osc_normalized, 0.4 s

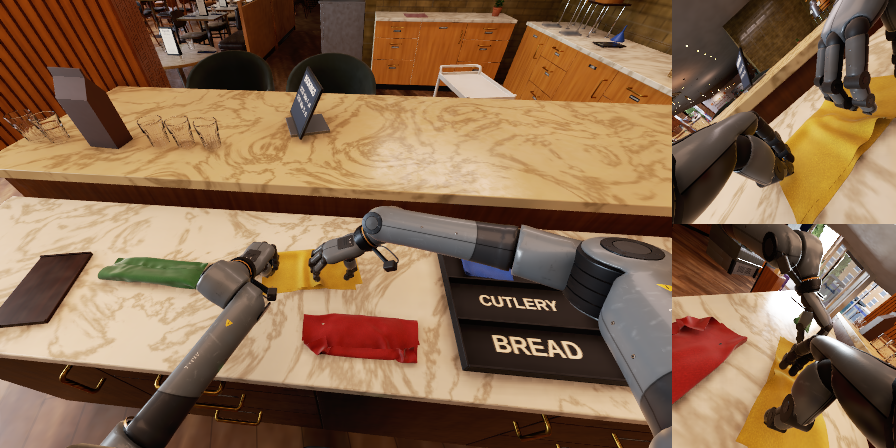R 523 56 45, -2 15 -99, -12 98 15, 60, tips 17 8 123, 27 84 125, 6 85 124, -16 86 121. L 534 221 38, 26 -2 -97, -96 8 -26, 0, tips 17 -40 123, 24 -51 125, 6 -50 124, -13 -51 121. Base. Head 6 46. Camera 131 8 643, 69 7 -72, 10 -100 0

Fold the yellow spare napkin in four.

[-0.036, -0.053, -0.033, 0.005, 0.006, -0.001, -0.25, 0.000, 0.000, 0.000, 0.000, 0.000, 0.000, 0.000, 0.000, 0.000, 0.000, -0.007, 0.001, 0.005, -0.023, -0.048, 0.014, 0.013, 0.001, 1.00, 0.000, 0.000, 0.000, 0.000, 0.000, 0.000, 0.000, 0.000, 0.000, 0.000, 0.000, 0.000, 0.000, 0.000, 0.000, 0.000, 0.000]
